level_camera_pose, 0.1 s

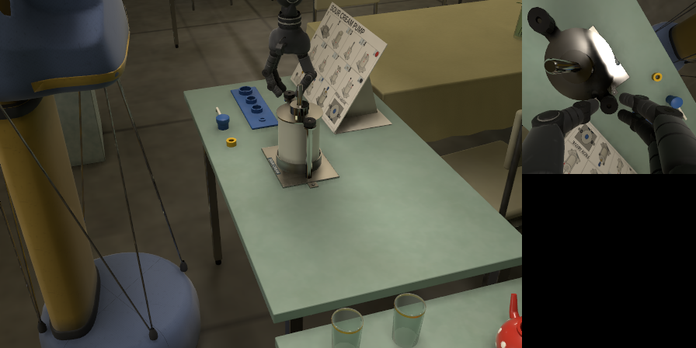R 57 685 1459, 0 100 0, -91 0 42, 32, tips 0 -28 177, 15 26 178, -15 26 178. Base. Camera 876, -2 55 84, 100 3 0
R514671615500600500409500542032t500500500i500500500m500500500 B500500500

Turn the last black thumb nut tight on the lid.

R514671615500600500400500501032
